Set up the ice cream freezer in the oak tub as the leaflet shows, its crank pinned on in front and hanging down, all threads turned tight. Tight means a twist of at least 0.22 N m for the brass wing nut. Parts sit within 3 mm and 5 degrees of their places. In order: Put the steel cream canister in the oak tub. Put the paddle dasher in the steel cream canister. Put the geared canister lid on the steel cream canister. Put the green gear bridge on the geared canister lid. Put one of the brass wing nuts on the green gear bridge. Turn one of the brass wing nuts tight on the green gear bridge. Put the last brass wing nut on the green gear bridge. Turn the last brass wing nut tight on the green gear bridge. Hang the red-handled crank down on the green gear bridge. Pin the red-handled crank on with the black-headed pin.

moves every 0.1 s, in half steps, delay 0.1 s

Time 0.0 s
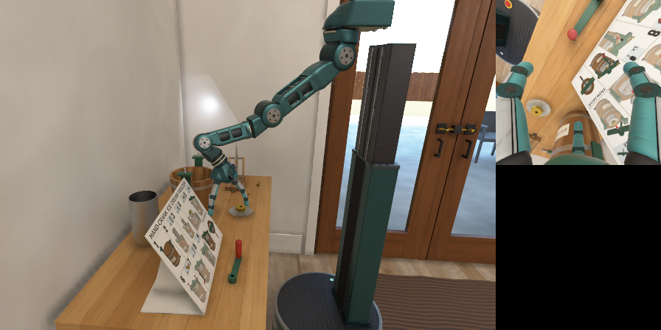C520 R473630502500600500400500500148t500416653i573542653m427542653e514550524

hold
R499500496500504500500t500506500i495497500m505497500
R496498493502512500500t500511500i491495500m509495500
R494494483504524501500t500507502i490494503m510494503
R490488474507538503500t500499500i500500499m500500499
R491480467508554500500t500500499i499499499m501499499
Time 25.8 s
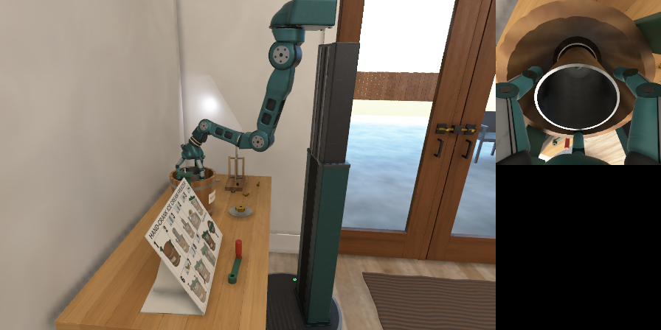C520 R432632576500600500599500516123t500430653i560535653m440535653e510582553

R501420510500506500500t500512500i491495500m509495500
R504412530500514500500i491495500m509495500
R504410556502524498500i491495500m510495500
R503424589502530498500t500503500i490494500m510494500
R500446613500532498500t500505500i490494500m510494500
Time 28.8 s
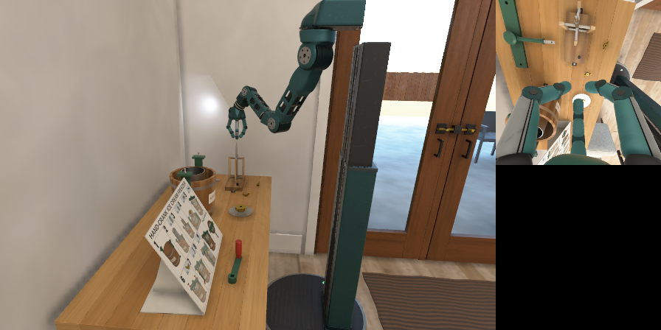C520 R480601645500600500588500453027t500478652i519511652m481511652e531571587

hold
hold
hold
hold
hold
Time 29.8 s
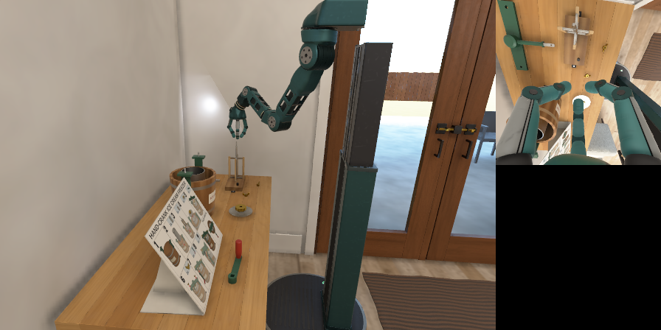C520 R481602649500600500587500451027t500478652i519511652m481511652e531569590

R498522585500512500500
R499518578500510500500
R500514560503508501500
R499510539503506501500
R497506520503504501500
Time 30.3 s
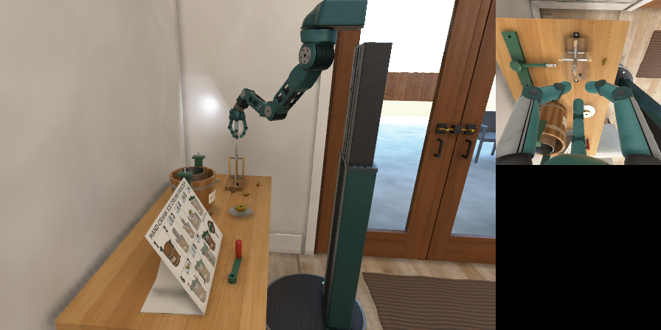C520 R480607668500600499582499443027t500478652i519511652m481511652e527559602

R499502509
hold
hold
R500500500
hold
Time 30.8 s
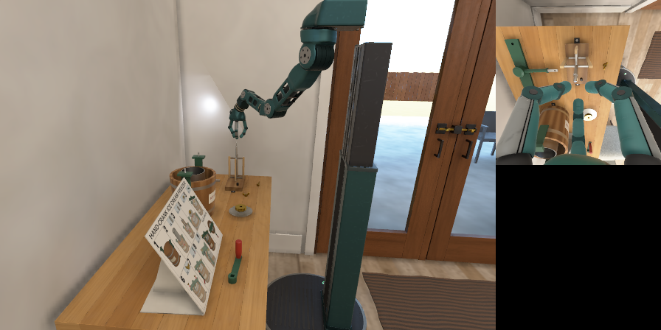C520 R480608671500600500581500442027t500478652i519511652m481511652e527557604

hold
hold
R498500501500508500500
R497500503500518500500
R493506505500530500500
R490516506501538497500
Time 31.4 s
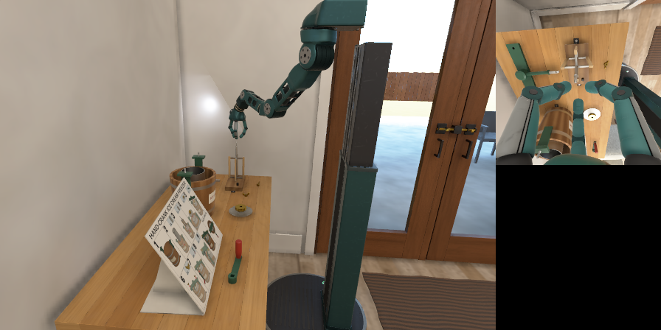C520 R480608672500600500576500435027t500478652i519511652m481511652e527557603

R491538506501530497500
R497556503500516500500
R500570500500506500500
R500570500
R500560500
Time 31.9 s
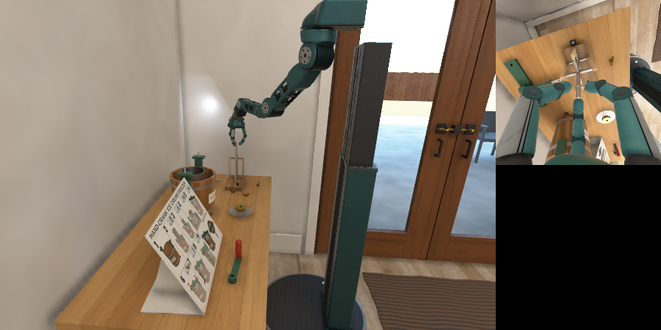C520 R479619672501600499563499423027t500478652i519511652m481511652e524556603

R500548500
R500534500
R500522500t500503500i498499500m502499500
R500512500t500505500i496498500m504498500
Rt500505500
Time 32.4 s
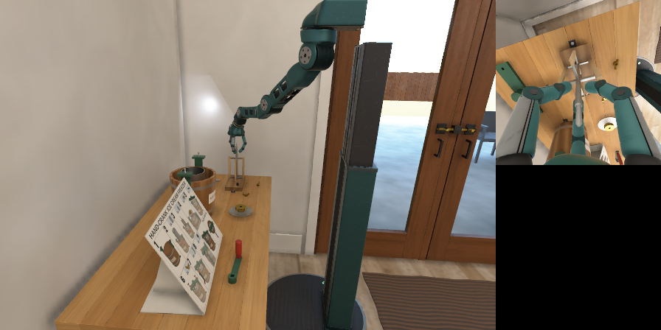C520 R479631672501600500563499423024t500480652i518510652m482510652e523553605

Rt500505500i496498500m504498500
Rt500505500i496498500m504498500
Rt500505500i496498500m504498500
Rt500505500i496498500m504498500
Rt500505500i496498500m504498500
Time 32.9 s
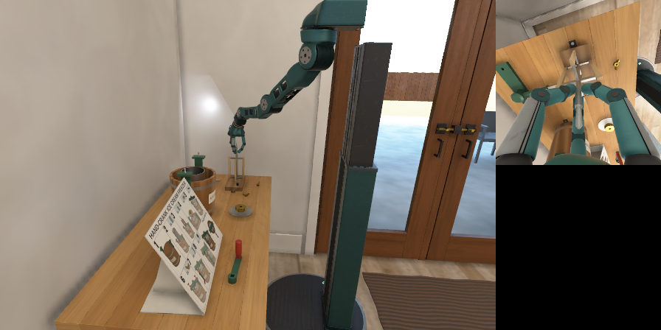C520 R479631672501600500563500423010t500488653i512507652m488507652e523553606

Rt500499500i496497500m504498500
Rt500501499i499499499m501500499
Rt500512494i487493492m512493492
Rt500522488i477486482m523487483
Rt500527483i469482474m530483475
hold
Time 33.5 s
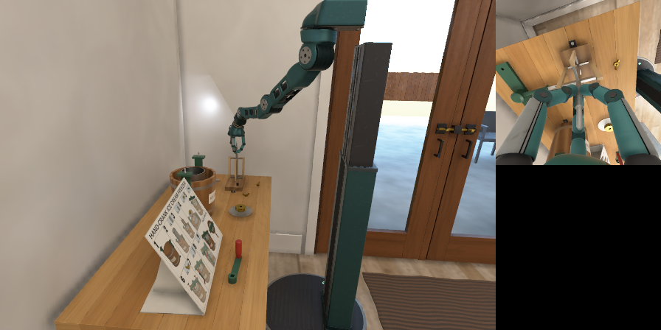C520 R479631672501600500563499423004t500490652i510506652m491505651e523553606

hold
R500492500t500519488i476486482m522487484
R500486500t500518489i478487484m520488485
R500470500
R499456498
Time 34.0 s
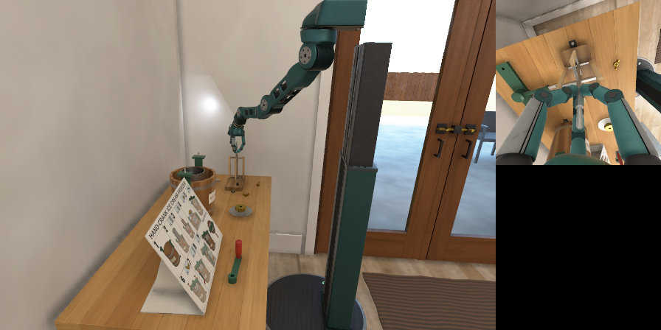C520 R479630672501600500563500423004t500491652i510506652m491505651e523553605

R498434494500496500500
R494418485500490500500t500521488i475485481m523486483
R484408470500478500500t500523485i472483477m526485479
R472404453500466500500t500525483i470482474m529483476
R463404440500458500500m528483476
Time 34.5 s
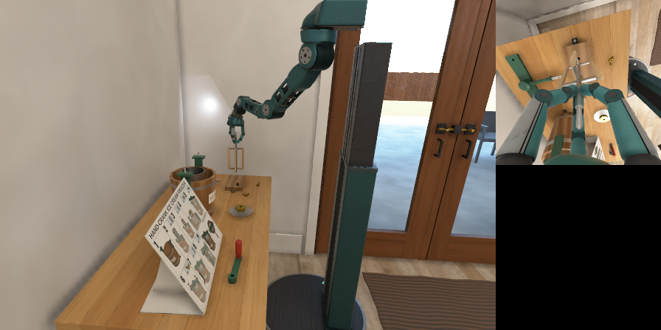C520 R477613670500600501569500427003t500491652i510506652m491505651e525558601

R459406430500458500500
R459412424498460501500
R458414422497464499500
R457416420497466499500
R456420418497468499500
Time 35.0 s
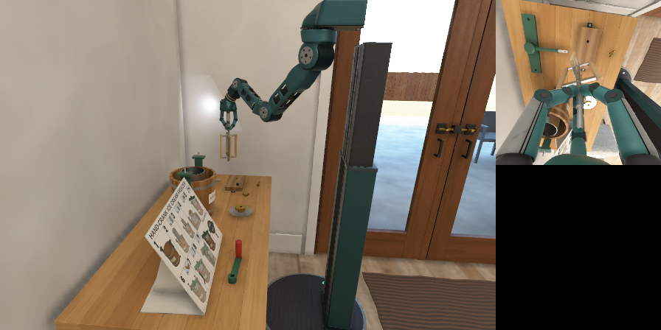C520 R468592654499600501588501453003t500491652i510506652m492505651e521560596

R456426412496470500500
R453428411496470500500
R452432407498470501500
R451438405498468501500
R450446402496466501500
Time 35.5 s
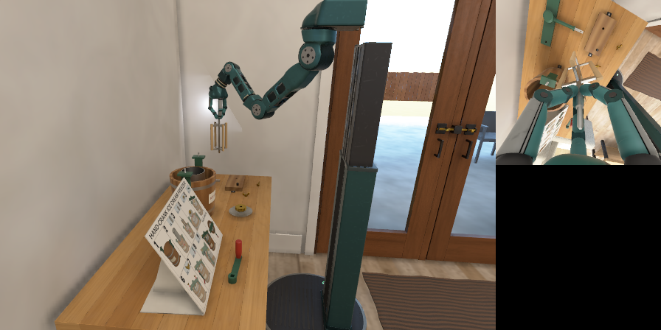C520 R456571630499600500598501481003t500491652i510506652m492505651e511556592

R447454401496464501500
R446466397498460501500
R447478394500456500500
R449498393500452500500
R451516395501448502500
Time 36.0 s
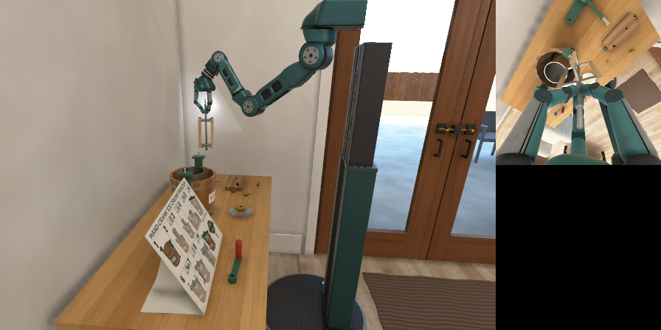C520 R443561604499600499599501515003t500491652i510506652m492505651e500551583

R459536404501448502500
R469546418500450500500
R479548437502460499500
R485540452502468499500
R492528469500478500500
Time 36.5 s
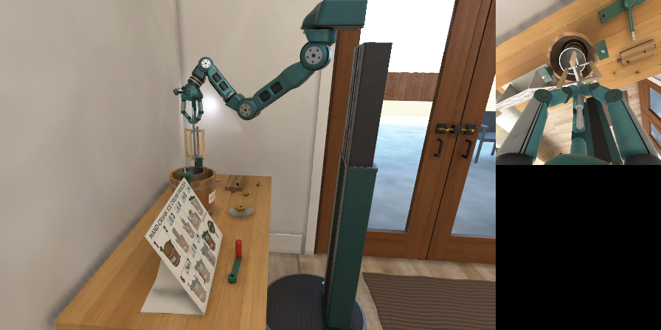C520 R433570581500600501584500555003t500491652i510506652m492505651e496554572

R494516481500486500500
R499506492
R501500497500498500500i470481474m528484477
hold
hold
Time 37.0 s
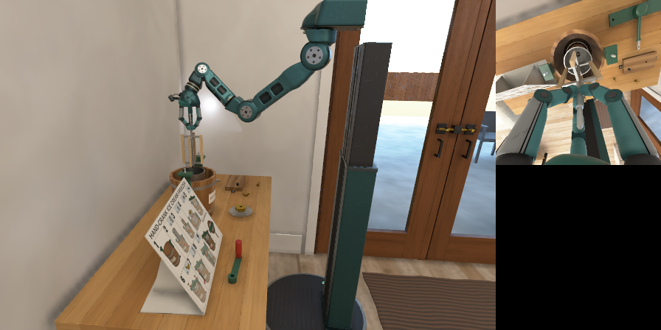C520 R432575576500600501577499564003t500491652i510506652m492505651e496555570

hold
R500498500
Ri470481474
Ri470481474
Ri470481474
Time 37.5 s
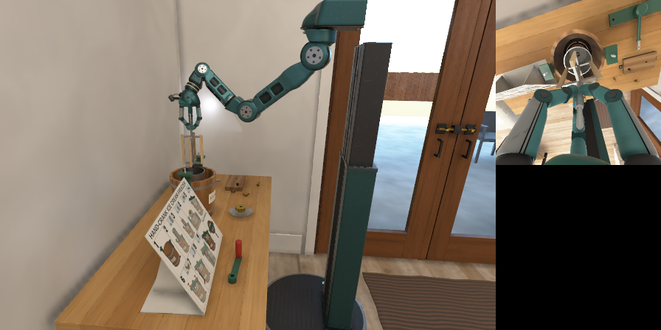C520 R432575576500600501577499564003t500491652i510506652m492505651e496555570

Ri470481474
Ri470481474
R500500500t501525484i470481474
R500504500501502502500t501525484i470481474
R500510500i470481474
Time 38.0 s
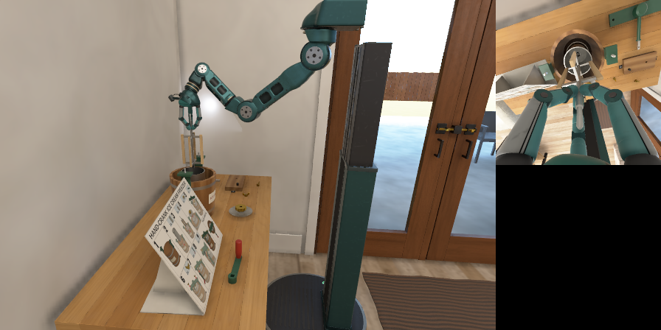C520 R432575576500600501577500564003t500491652i510506652m492505651e496555570

R499518498501502502500i470481474
R499522498i470481474
R502524499t501525483i470481474
R502522499t501525483i470481474
R501526502t501525484i470481474
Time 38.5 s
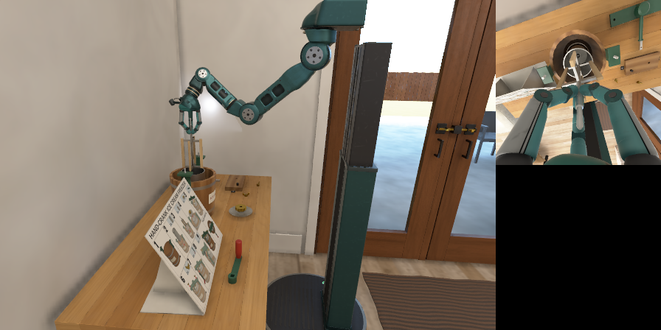C520 R432580576499600501577500563003t500491652i510506652m492505651e499557569

R500536500t501525484i470481474
R500550500t501525484i470481474
R502572499i470481474
R500590500i470481474
R502600499i470481474
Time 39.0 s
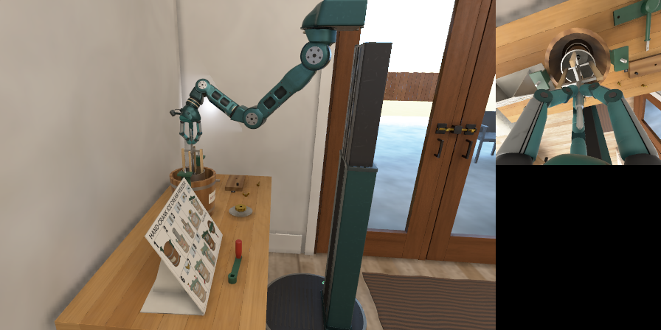C520 R431594576499600501577500563003t500491652i510506652m492505651e502562567

R500602500i470481474
R500596500i470481474
R502584499i470481474m528485478
R500562500t501525484i470481474
R500544500t501525484i470481474
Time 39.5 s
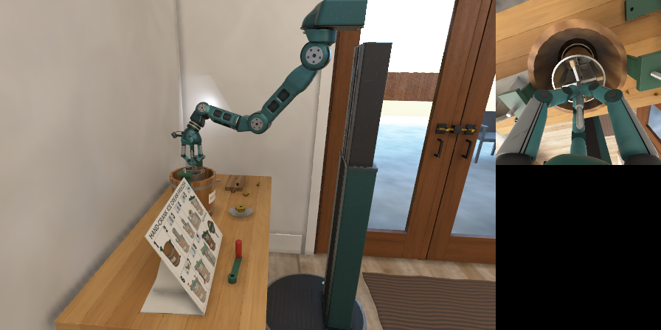C520 R431618576499600501577500563003t500491652i510506652m492505651e508566566

R500528500t501525484i470480474
R502520499t501525484i470480474
R502516499t501525484i470480474
R500514500t501525484i470480474
R500510500t501525484i470480474
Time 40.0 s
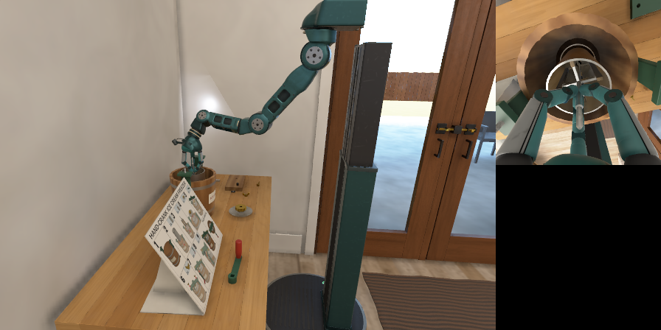C520 R431625576499600501577500563003t500491652i510506652m492505651e509567565

R500506500t501525484i470480474
Rt501525484i470480474m528485478
Rt501525484i470480474m528485478
R500498500t501525484i470480474m528485478
Rt501525484i470480474m528485478
R500500500t501519488i476484481m522488484
Rt500507497i491494495m508496496
Rt500499500i501500500m499500500
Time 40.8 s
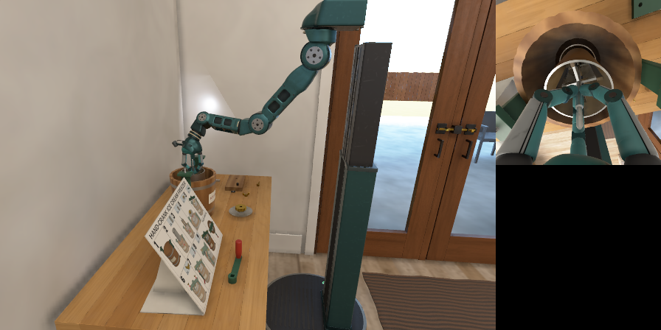C520 R431627576499600501577500563004t500491652i510506652m491505651e509567565

Rt500499500
Rt500499499i501501499m499501499
Rt500499499i501501499m499501499
Rt500495500i503502500m496502500
Rt500495500i504502500m496502501
Ri502501500
Ri501500500
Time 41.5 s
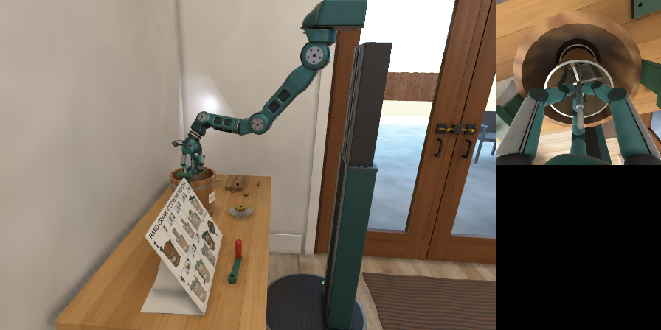C520 R431627576499600502577500563015t500484652i514508652m487508652e508567565

R500498500t500497500i503501500m497502500
R500488500t500495500i504503500m495503500
R500472500
R500452500
R500434500
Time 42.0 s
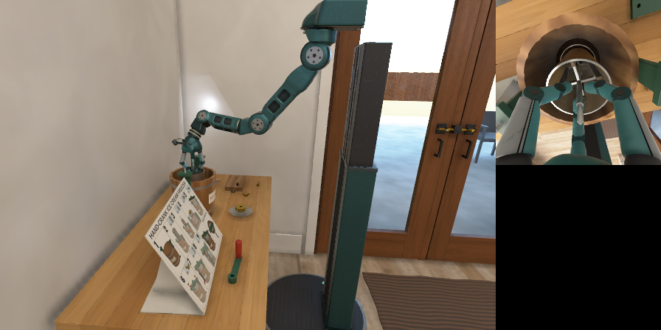C520 R431624576498600501577500563025t500479652i518510652m482510652e509567565

R500424500
R502426499t500496500i503502500m497502500
R511446496t500491500i508505500m492504500
R527466491498502501500t500486500i512507500m488507500
R559490485496506501500t500484500i515508500m485508500
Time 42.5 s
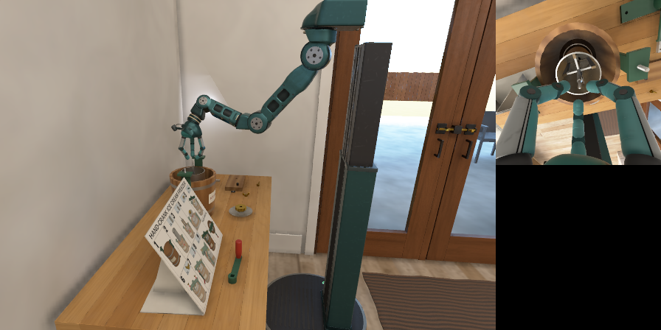C520 R432607576498600502577500563035t500474652i522513652m478513652e508566566

R589510479494510502500t500487500i512507500m488507500
R613532481496514501500t500492500
R623546485496516501500m496502500
R622562488498520501500
R615574492497522499500
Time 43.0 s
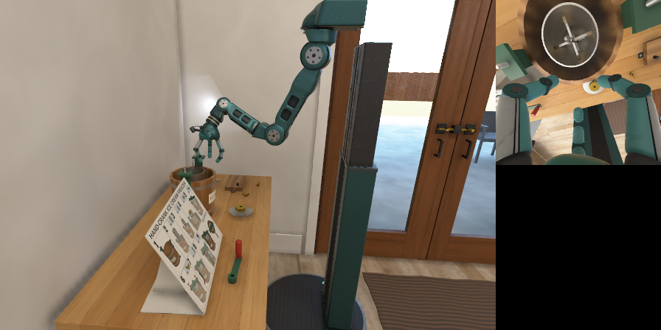C520 R455611572495600499583504556070t500456652i537522652m463522652e529579560

R604588497499524498500
R591600502499528496500
R575612509500530496500
R557618514500530496500
R541610516502528495500
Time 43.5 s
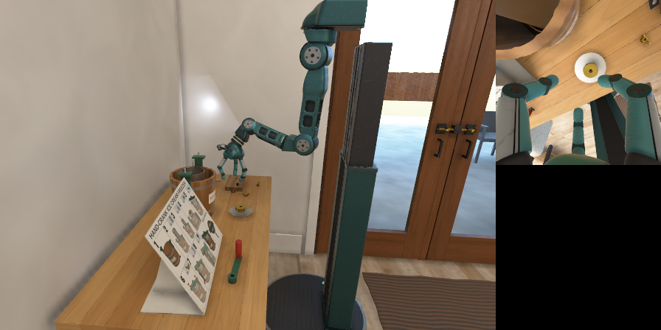C520 R480634571497600498594504535071t500456652i538522652m462522652e557585549

R526592516502524495500
R516566513503516497500
R510542509502510499500
R506518504
R503506501
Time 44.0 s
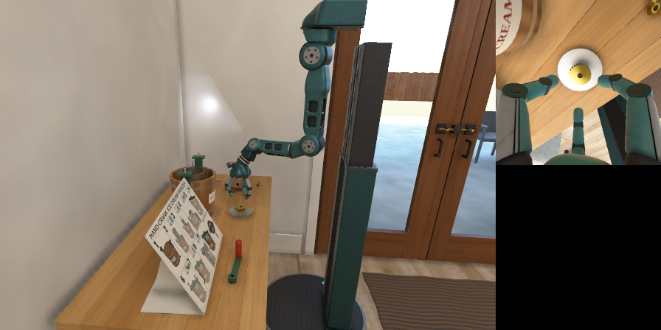C520 R487655575500600499598500517071t500456652i538522652m462522652e561585547

hold
hold
hold
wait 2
R500508500
R498522501
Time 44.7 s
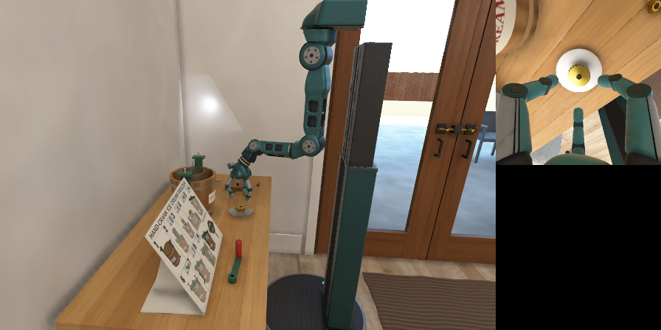C520 R488656575500600500599500517071t500456652i538522652m462522652e562585547

R499542503502502499500
R499556503
R500556500500500500500
R500548500
R500536500
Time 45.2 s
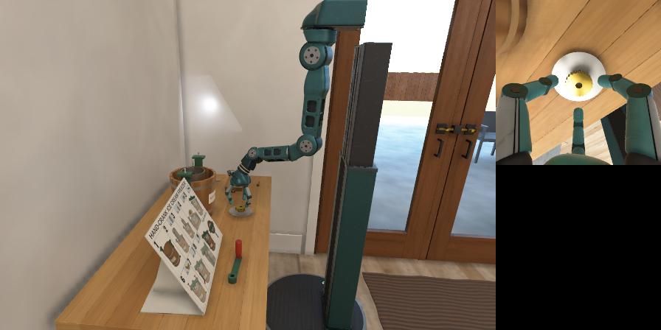C520 R487667575500600500599500516071t500456652i538522652m462522652e559585548

R502526499
hold
R500504500
hold
Rt500505500i496498500m505497500
Rt500511500i491495500m509495500
